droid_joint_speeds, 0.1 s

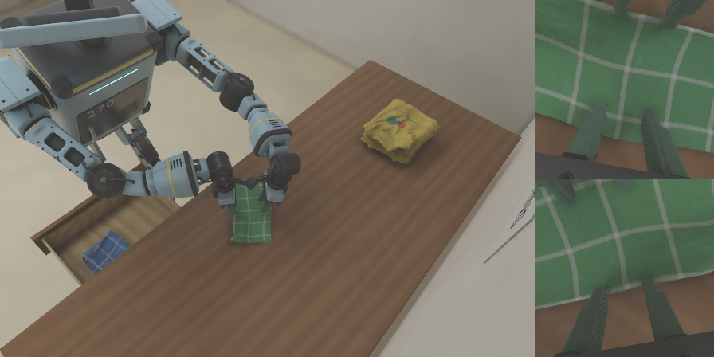R joints 91 -5 -72 59 57 -85 12, 569 77 814, 10 11 -99, 73 -68 0, 35. L joints 100 11 -75 34 -92 89 -111, 634 152 815, -20 -22 -95, -75 66 0, 34. Torso joints 414. Base. Camera 1109 -401 1903, -39 47 -79, 74 68 4

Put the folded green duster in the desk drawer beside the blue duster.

[-0.05, -0.04, -0.02, -0.12, -0.04, 0.09, -0.06, 0.69, -0.03, -0.05, -0.01, -0.11, -0.01, -0.05, -0.07, 0.69, 0.000, 0.000, 0.000, 0.00]
